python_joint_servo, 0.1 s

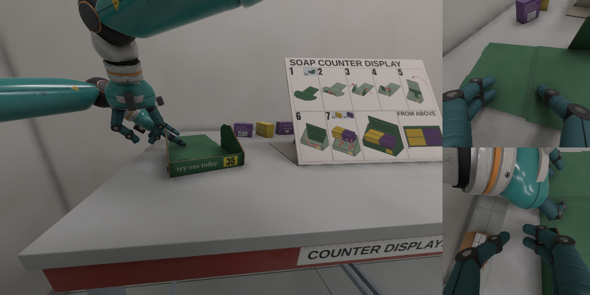R joints 118 -2 -81 49 -104 69 -40, 538 257 62, 38 19 -90, 50 -87 3, 19, tips 0 -19 145, 12 18 147, -12 18 146. L joints 60 56 -31 79 -92 50 -127, 674 225 22, 53 -56 -63, -78 -62 -10, 66, tips 0 42 146, 12 -41 146, -12 -40 147. Torso joints 430. Base. Head 7 19. Camera 193 11 159, 94 11 -32, 12 -99 0
right.servo_j([2.061, -0.029, -1.408, 0.858, -1.806, 1.197, -0.707])
right.gripper.move(0.019)
right.move_thumb(0.000, -0.019, 0.145)
right.move_index(0.012, 0.018, 0.147)
right.move_middle(-0.012, 0.018, 0.146)
left.servo_j([1.053, 0.983, -0.536, 1.383, -1.612, 0.865, -2.222])
left.gripper.move(0.066)
left.move_thumb(0.000, 0.042, 0.146)
left.move_index(0.012, -0.041, 0.146)
left.move_middle(-0.012, -0.040, 0.147)
torso.move(0.430)
base.move(0.000, 0.000, 0.000)
head.move(0.120, 0.328)

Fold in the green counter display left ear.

right.servo_j([2.055, -0.006, -1.403, 0.857, -1.797, 1.197, -0.734])
right.move_index(0.012, 0.018, 0.146)
right.move_middle(-0.012, 0.018, 0.147)
left.servo_j([1.052, 0.964, -0.557, 1.360, -1.638, 0.856, -2.229])
left.move_thumb(0.000, 0.043, 0.146)
left.move_middle(-0.012, -0.042, 0.148)
torso.move(0.429)
